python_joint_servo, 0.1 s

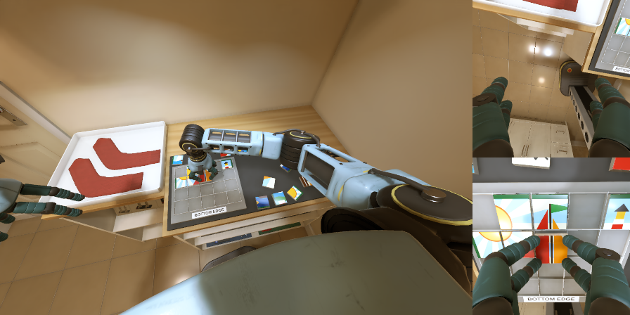R joints 58 16 -75 83 -122 90 -17, 465 -21 58, 1 0 -100, -17 -99 0, 29, tips 19 -22 130, 19 23 131, -19 23 131, -19 -22 131. L joints 94 85 -79 126 -81 102 -48, 362 331 282, 0 0 -100, 0 -100 0, 112, tips 19 66 131, 19 -66 131, -19 -66 131, -19 66 131. Torso joints 762. Base. Camera 121 -25 631, 54 -21 -82, -37 -93 0
right.servo_j([1.004, 0.274, -1.316, 1.455, -2.129, 1.576, -0.298])
right.gripper.move(0.029)
right.move_thumb(0.019, -0.022, 0.130)
right.move_index(0.019, 0.023, 0.131)
right.move_middle(-0.019, 0.023, 0.131)
right.move_ring(-0.019, -0.022, 0.131)
left.servo_j([1.633, 1.489, -1.379, 2.204, -1.415, 1.772, -0.840])
left.gripper.move(0.112)
left.move_thumb(0.019, 0.066, 0.131)
left.move_index(0.019, -0.066, 0.131)
left.move_middle(-0.019, -0.066, 0.131)
left.move_ring(-0.019, 0.066, 0.131)
torso.move(0.762)
base.move(0.000, 0.000, 0.000)

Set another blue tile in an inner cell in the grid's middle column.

right.servo_j([0.999, 0.257, -1.322, 1.421, -2.128, 1.570, -0.301])
right.gripper.move(0.014)
right.move_thumb(0.019, -0.015, 0.128)
right.move_index(0.019, 0.011, 0.128)
right.move_middle(-0.019, 0.011, 0.127)
right.move_ring(-0.019, -0.011, 0.127)
